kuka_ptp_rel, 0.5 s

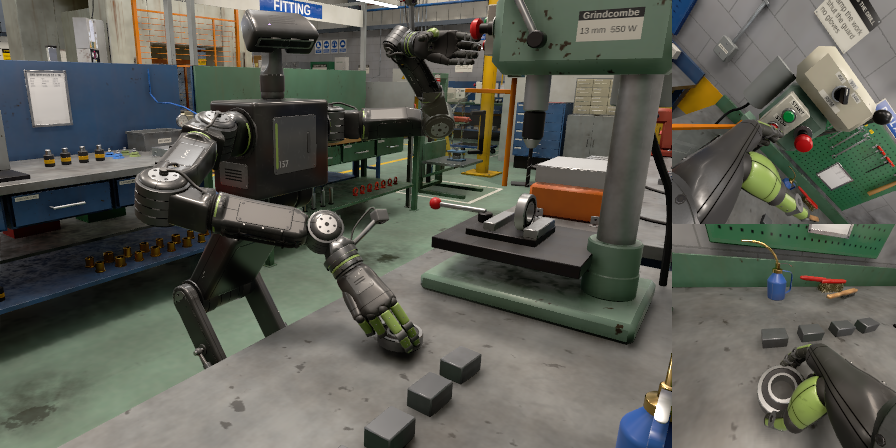R joints 66 57 -83 98 -147 49 -73, 594 -277 24, 30 40 -87, 81 -59 1, 71, tips 15 5 125, 24 89 125, 7 92 125, -10 40 61, -21 40 56. L joints 90 40 -36 124 -131 85 -43, 473 93 534, 53 -84 -8, -84 -54 7, 96, tips 15 12 123, 21 -106 124, 4 -106 125, -13 -107 122, -28 -104 102. Torso joints 424. Camera 1001 -984 447, -59 76 -27, 79 62 0

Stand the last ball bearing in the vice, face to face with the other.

R: PTP_REL {A1 6.32, A2 1.31, A3 -0.02, A4 5.00, A5 1.56, A6 3.44, A7 -10.81}
R: GRIP(55.9)
R: SET_ring({ring_x 0.1, ring_y 0.8, ring_z -4.0})
R: SET_little({little_x -0.9, little_y 0.3, little_z -2.7})
